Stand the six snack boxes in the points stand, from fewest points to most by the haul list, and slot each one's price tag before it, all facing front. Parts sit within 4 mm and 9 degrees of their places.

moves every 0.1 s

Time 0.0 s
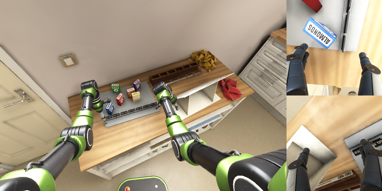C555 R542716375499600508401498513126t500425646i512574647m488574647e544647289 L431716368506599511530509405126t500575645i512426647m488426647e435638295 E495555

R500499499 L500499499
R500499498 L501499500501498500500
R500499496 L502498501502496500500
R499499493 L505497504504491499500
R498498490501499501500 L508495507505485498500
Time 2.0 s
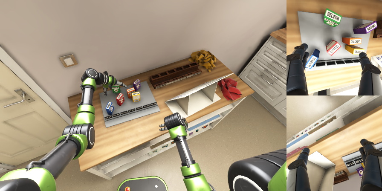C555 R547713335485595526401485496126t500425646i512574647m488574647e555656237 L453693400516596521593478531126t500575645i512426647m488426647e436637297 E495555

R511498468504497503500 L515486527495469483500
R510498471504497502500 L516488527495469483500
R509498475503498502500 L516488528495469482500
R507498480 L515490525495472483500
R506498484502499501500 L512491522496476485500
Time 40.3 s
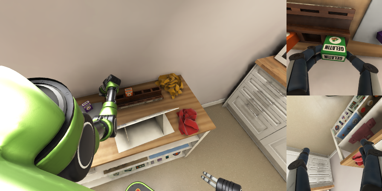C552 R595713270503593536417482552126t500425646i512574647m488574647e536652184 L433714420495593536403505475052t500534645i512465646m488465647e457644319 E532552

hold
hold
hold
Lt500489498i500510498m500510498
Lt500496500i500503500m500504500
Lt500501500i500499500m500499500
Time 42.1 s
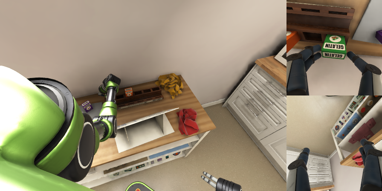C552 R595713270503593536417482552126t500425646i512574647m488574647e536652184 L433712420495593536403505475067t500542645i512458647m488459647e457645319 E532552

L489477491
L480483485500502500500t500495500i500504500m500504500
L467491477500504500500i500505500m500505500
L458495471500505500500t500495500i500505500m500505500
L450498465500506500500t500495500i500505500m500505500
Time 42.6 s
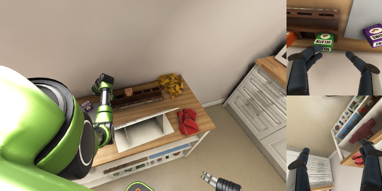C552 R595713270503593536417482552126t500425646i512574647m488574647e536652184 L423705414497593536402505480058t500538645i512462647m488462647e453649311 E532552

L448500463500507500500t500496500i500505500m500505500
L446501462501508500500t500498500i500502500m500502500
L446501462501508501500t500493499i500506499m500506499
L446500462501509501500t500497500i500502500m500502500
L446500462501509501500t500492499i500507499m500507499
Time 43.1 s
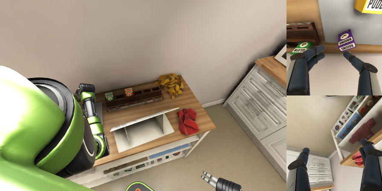C552 R595713270503593536417482552126t500425646i512574647m488574647e537652184 L400706398502593537400505491045t500531645i512468646m488469646e448653299 E532552

L446501462501509500500t500502501i500499501m500499501
L446501462502509500500t500503501i500499500m500499500
L446501462502510501500
L446501462502510501500
L446501462502509501500i500499500m500499500
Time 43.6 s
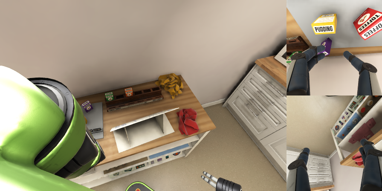C552 R595713270503593536417482552126t500425646i512574647m488574647e537652184 L376707382507592538400505507047t500533646i512468646m488468646e443654292 E532552

L446501462502508501500
L446501462501508501500
L446500462501508501500
L446500463501507501500
L449501464502506501500
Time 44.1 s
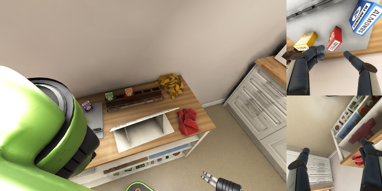C552 R595713270503593536417482552126t500425646i512574647m488574647e537652184 L352707367512591539402505519048t500533646i512468646m488468646e433652291 E532552

L454500468501505501500
L462500473501504501500
L473499480
L483500486
L492499493500501500500
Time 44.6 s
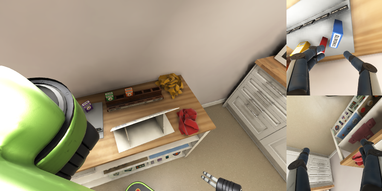C552 R595712270503593536417482552126t500425646i512574647m488574647e537652185 L337708356513591540403503524048t500533646i512468646m488468646e423648290 E532552

hold
hold
hold
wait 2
L501502498
L503506498
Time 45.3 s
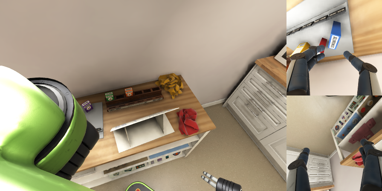C552 R595713270503593536417482552126t500425646i512574647m488574647e537652184 L336708355514591540403504525048t500533646i512468646m488468646e422648290 E532552

L504513497501499500500
L504520497
L502524498501499501500
L502525498t500497500i500503500m500503500
L501520499t500496499
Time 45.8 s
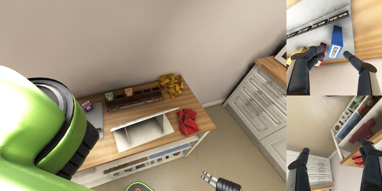C552 R595713270503593536417482552126t500425646i512574647m488574647e537652184 L337718355513590541403503524046t500532646i512469646m488469646e422648290 E532552

L501514499t500497500
L500507500t500495499i500503500m500503500
Lt500490498i500507499m500507499
L501500499t500501500i500501500m500501500
Lt500498501i500503500m500503500
Lt500498501i500504500m500504500
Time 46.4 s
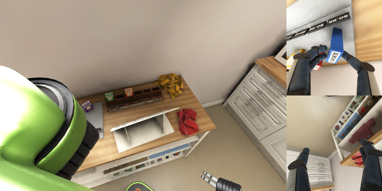C552 R595713270503593536417482552126t500425646i512574647m488574647e537652184 L337721355513590541403503524035t500526645i512474646m488474646e421647290 E532552

Li500504500m500504500
Lt500495500i500504500m500504500
Lt500496500i500504500m500504500
Lt500501500m500499500
Li500504500m500499500
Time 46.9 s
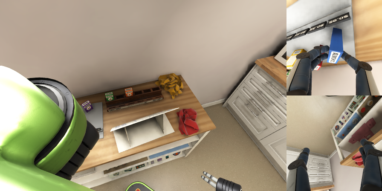C552 R595713270503593536417482552126t500425646i512574647m488574647e537652184 L337721355513590541403503524026t500522646i512479646m488477647e421647290 E532552

Li500504500
Lt500499500i500499500m500501500
Lt500492498i500503499m500505499
Lt500487496i500507498m500510498
Lt500485494i500511496m500512496
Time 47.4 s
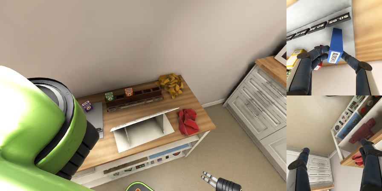C552 R595713270503593536417482552126t500425646i512574647m488574647e537652184 L337721355513590541403503524024t500520645i512480646m488478646e421647290 E532552

Lt500487495i500512496
Lt500487496i500512496
Lm500512497
hold
hold
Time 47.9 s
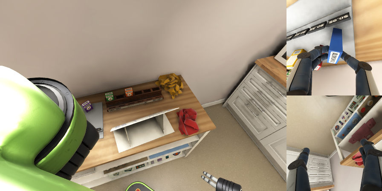C552 R595713270503593536417482552126t500425646i512574647m488574647e537652184 L337721355513590541403503524023t500520645i512481646m488479646e421647290 E532552

L500494499
L501487499
L502476500
L504465501
L509453503500501500500
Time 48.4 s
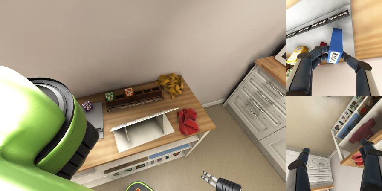C552 R595713270503593536417483552126t500425646i512574647m488574647e537652184 L337714355512590541403503524023t500520645i512481646m488479647e423648290 E532552

L515445506499502500500
L523443510499504500500
L532447513499505500500
L541454517499507500500
L548461521499508500500
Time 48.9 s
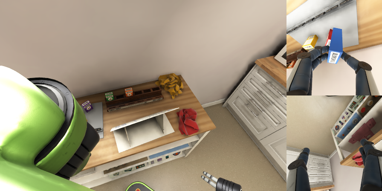C552 R595713270503593536417483552126t500425646i512574647m488574647e537652184 L347691360514591539404502529023t500520645i512481646m488479647e430651289 E532552

L554470524499509500500
L558477525499510500500
L560484526499510500500
L561488526499511500500
L561492527499511500500
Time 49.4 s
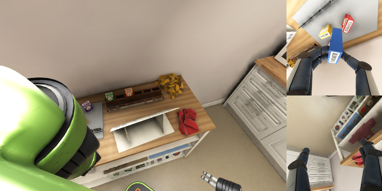C552 R595713270503593536417483552126t500425646i512574647m488574647e537652184 L372682371518592535409502542023t500520645i512481646m488479647e440654289 E532552

L561494527499512500500
L561495526499512500500
L562495526499512499500
L561495526499512499500
L562495527500513499500
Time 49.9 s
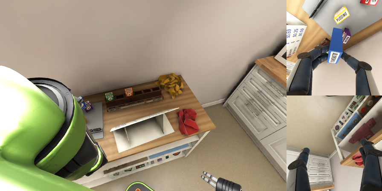C552 R595713270503593536417483552126t500425646i512574647m488574647e537652184 L399680382523593529418503558023t500520645i512481646m488479647e447655289 E532552

L561495527500513499500
L561495527500513499500
L560495528500513499500
L560495529500513499500
L559495530500513499500
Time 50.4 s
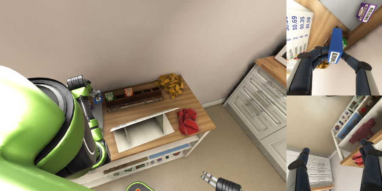C552 R595713270503593536417483552126t500425646i512574647m488574647e537652184 L426678395529593523431504573023t500520645i512481646m488479647e451655293 E532552

L559495531501512498500
L558495531501512498500
L558494533501512498500
L557495534501511499500
L556495535501511498500
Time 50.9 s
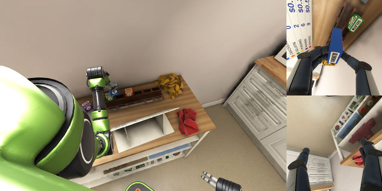C552 R595713270503593536417482552126t500425646i512574647m488574647e537652184 L452676409535592517446504584023t500520645i512481646m488479647e454652304 E532552

L554495537501510498500
L553496538501510498500
L552501539501509499500
L550508539502508499500
L546519536502507498500
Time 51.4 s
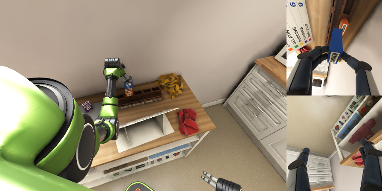C552 R595713270503593536417482552126t500425646i512574647m488574647e536652184 L475677426539591513459505591023t500520645i512481646m488479647e460645319 E532552

L540531531501506498500
L531543523501504499500
L522551516501503499500
L513552509
L506546504
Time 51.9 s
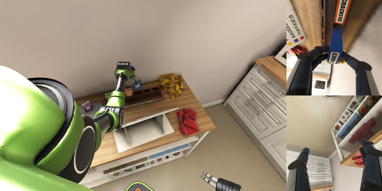C552 R595713270503593536417482552126t500425646i512574647m488574647e536652184 L488695436541591510466505594023t500520645i512481646m488479647e464638328 E532552

L502534500t500488496i500512496m500512495
L500522499
L500511498
hold
hold
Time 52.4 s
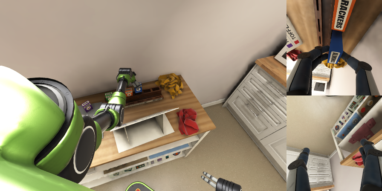C552 R595713270503593536417482552126t500425646i512574647m488574647e536652184 L489705437541590511465505594023t500520645i512481646m488479646e464637330 E532552

hold
hold
L500502497501499501500
L500504496502499501500
L500506496
L500507497502500501500
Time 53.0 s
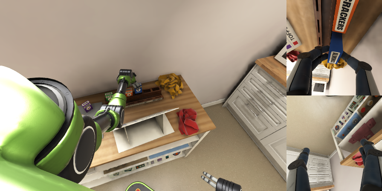C552 R595713270503593536417482552126t500425646i512574647m488574647e536652184 L489707436540591512464503593023t500520645i512481646m488479646e464638328 E532552

L500507498
L500508498
L500509498
L500511499
L500511499
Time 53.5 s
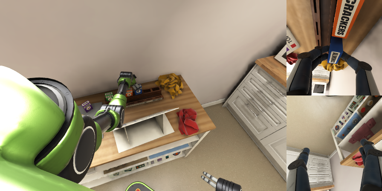C552 R595713270503593536417482552126t500425646i512574647m488574647e536652184 L489711436540591513465502594023t500520645i512481646m488479646e465638329 E532552

L500510498
L500508498
L500505499
L500502499
hold
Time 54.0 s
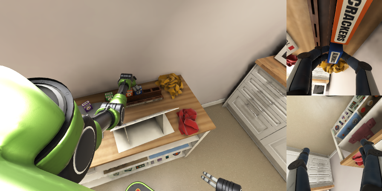C552 R595713270503593536417482552126t500425646i512574647m488574647e536652184 L489715436540591513465502594023t500520645i512481646m488479646e465636330 E532552

hold
Lt500494498i500506498m500506498
Lt500499500i500501500m500501500
Lt500501500i500498500m500499500
Lt500502500i500497500m500497500
Lt500503500i500496500m500496500
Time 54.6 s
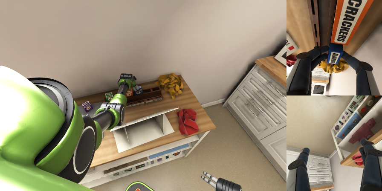C552 R595713270503593536417482552126t500425646i512574647m488574647e536652184 L489715436540591513465502593028t500523645i512479646m488477646e465636330 E532552

Lt500503500m500496500
L500499499t500503500i500497500m500498500
Li500497500
Lt500502500
Li500498500
L500496499m500499500
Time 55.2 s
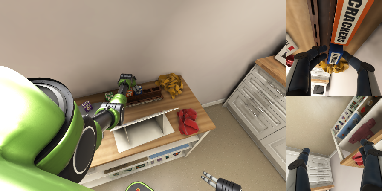C552 R595713270503593536417482552126t500425646i512574647m488574647e536652184 L489715436540591513465502593035t500527645i512474646m488474646e465636330 E532552

L500491499t500501500
L500483498
L498474497500499500500
L492470494
L481471489499498500500
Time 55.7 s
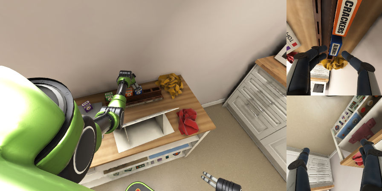C552 R595713270503593536417482552126t500425646i512574647m488574647e536652184 L487706435540591514464501593037t500527645i512474646m488473646e464639327 E532552

L468476482499496501500t500506500i500494500m500494500
L455484476499494501500
L446491471499493501500
L441496470499492501500
L440500469498491501500
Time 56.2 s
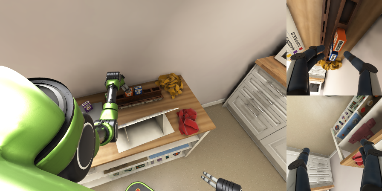C552 R595713270503593536417482552126t500425646i512574647m488574647e536652184 L466701425537591516455502589048t500533645i512468646m488468646e458647315 E532552

L439502469498491501500
L439503468498490501500
L439503468499489502500
L440503468499489502500
L440503468499489502500
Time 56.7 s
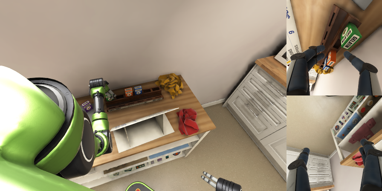C552 R595713270503593536417482552126t500425646i512574647m488574647e537652184 L439703412532592520441503581048t500533645i512468646m488468646e452652303 E532552

L440502469499488501500
L439503468499488501500
L439503468499488501500
L440503468499488501500
L440503469499488501500
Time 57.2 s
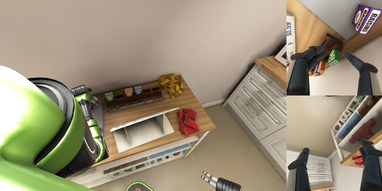C552 R595713270503593536417482552126t500425646i512574647m488574647e537652184 L413704399528593524427503569048t500533645i512468646m488468646e448654296 E532552

L440503468499488501500
L439503468499488501500
L439502468499489501500
L439502469500490501500
L440503468500490501500
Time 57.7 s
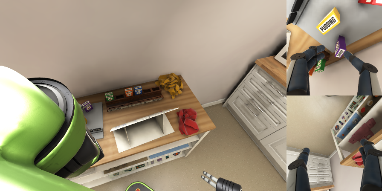C552 R595713270503593536417482552126t500425646i512574647m488574647e537652184 L386706386523593528417504556048t500533645i512468646m488468646e442653294 E532552

L440503468500491501500
L440502469500491501500
L444502471500493501500
L451502474500494500500
L462501480500496500500
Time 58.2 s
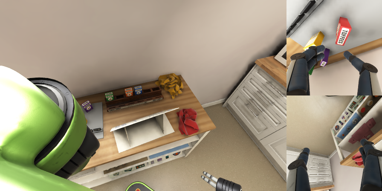C552 R595713270503593536417482552126t500425646i512574647m488574647e537652184 L361707375519593530411504546048t500533645i512468646m488468646e433651294 E532552

L474500486500497501500
L485500491500498501500
hold
hold
hold
L501502499
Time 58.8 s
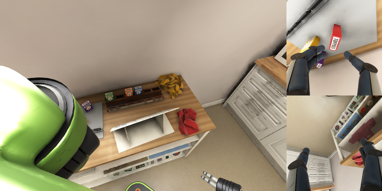C552 R595713270503593536417482552126t500425646i512574647m488574647e537652184 L356708372518593531410503544048t500533645i512468646m488468646e430650294 E532552

L502506500
L502514500500499500500
L503520500
L502525499
L501525499t500497500i500503500m500503500
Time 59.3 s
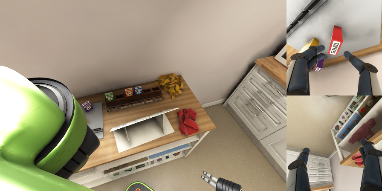C552 R595713270503593536417482552126t500425646i512574647m488574647e537652184 L356714372518593531410503543048t500533645i512468646m488468646e430650295 E532552

L501521499m500502500
L501514499m500502500
L501507499t500496500i500503500m500503500
Lt500490498i500508499m500508499
Lt500498500i500502500m500501500
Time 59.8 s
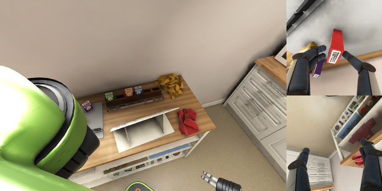C552 R595713270503593536417482552126t500425646i512574647m488574647e537652184 L356721372518593531410503543038t500527645i512473646m488472646e429649295 E532552

Lt500498500i500503500m500502500
Lt500498501i500504501m500503501
hold
Lt500496500i500505500m500504500
Lt500496500i500506500m500505500
Lt500496500i500506500m500505500
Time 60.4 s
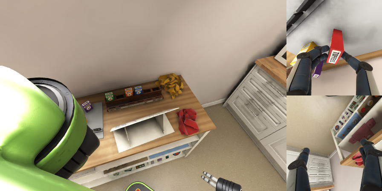C552 R595713270503593536417482552126t500425646i512574647m488574647e537652184 L356721372518593531410503543027t500522645i512480647m488477647e429649295 E532552

Lt500501500i500506500m500499500
Lt500495498i500504498m500504498
Lt500489496i500507497m500508497
Lt500483494i500510496m500511497
Lt500485495
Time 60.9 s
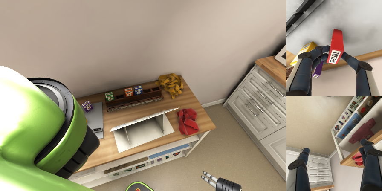C552 R595713270503593536417483552126t500425646i512574647m488574647e537652184 L356721372518593531410503543023t500521645i512482647m488478646e429649295 E532552

Li500511496m500511497
Li500512496
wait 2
L500494499
L501487499
L502475499500501500500
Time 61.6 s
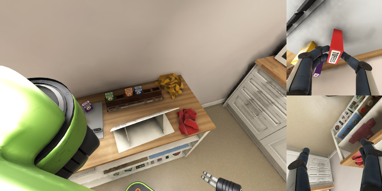C552 R595713270503593536417482552126t500425646i512574647m488574647e537652184 L356719372518593531410503543023t500520645i512482647m488478646e429649295 E532552

L506465501500502500500
L514455504500503500500
L524451507500504500500
L536455511499506500500
L546462515499507500500
